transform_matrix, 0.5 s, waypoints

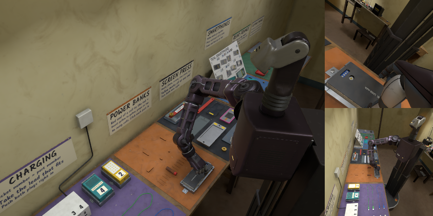R 195 -235 883, -6 -11 -99, -85 52 0, 45, tips 13 0 105, 12 78 106, 6 37 63, -8 34 55, -18 33 49. Base. Camera 275 568 1885, 10 -78 -62, -99 -15 2
matrix: -0.517 -0.854 -0.063 0.195 -0.847 0.521 -0.106 -0.235 0.123 -0.001 -0.992 0.883; gripper: 0.045; thumb: 0.013 0.000 0.105; index: 0.012 0.078 0.106; middle: 0.006 0.037 0.063; ring: -0.008 0.034 0.055; little: -0.018 0.033 0.049
base: 0.000 0.000 0.000

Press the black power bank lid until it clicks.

matrix: -0.521 -0.854 -0.004 0.195 -0.854 0.521 -0.004 -0.234 0.006 0.001 -1.000 0.886; thumb: 0.012 0.000 0.105; middle: 0.006 0.036 0.062
base: 0.000 0.000 0.001
